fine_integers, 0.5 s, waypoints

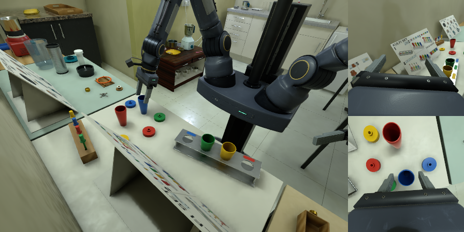R 443 -314 897, 30 -6 -95, -20 -98 0, 68. L 435 340 1079, 82 -57 -7, -56 -75 -35, 110. Base. Camera 830 218 1329, -58 -50 -64, -68 73 5
44260,-31372,89678,30610,-3144,4750,6756,43535,33983,107851,19284,-10240,20163,11000,0,0,0

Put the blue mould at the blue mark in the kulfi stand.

44261,-31323,87734,30558,-3220,4755,5456,43525,34004,107851,19280,-10240,20167,11000,-1,-4,-1
